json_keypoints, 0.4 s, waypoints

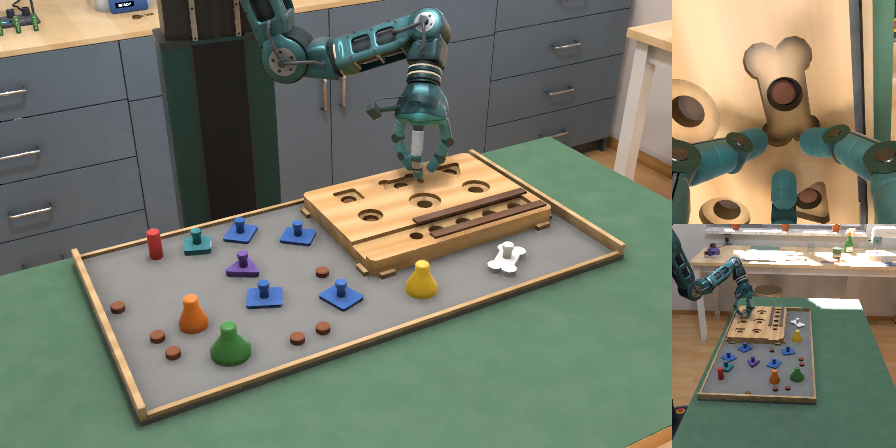R 324 280 69, 0 0 -100, -84 54 0, 27, tips 0 -22 153, 19 11 152, -19 11 152. Base. Camera 1495 -284 699, -82 28 -50, 33 94 -2
{"arm": {"points": [323.8, 279.5, 189.4, 343.7, 267.5, 69.3, 304.3, 292.7, 69.4], "thumb": [0.0, -21.8, 152.5], "index": [18.7, 10.8, 152.2], "middle": [-18.8, 10.9, 152.4]}, "base": [0.0, 0.0, 0.000]}

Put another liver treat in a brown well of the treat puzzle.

{"arm": {"points": [363.3, 127.9, 190.5, 382.4, 113.7, 70.6, 345.3, 142.5, 70.5], "thumb": [0.0, -21.1, 152.0], "index": [18.5, 10.5, 152.2], "middle": [-18.8, 10.7, 152.1]}}
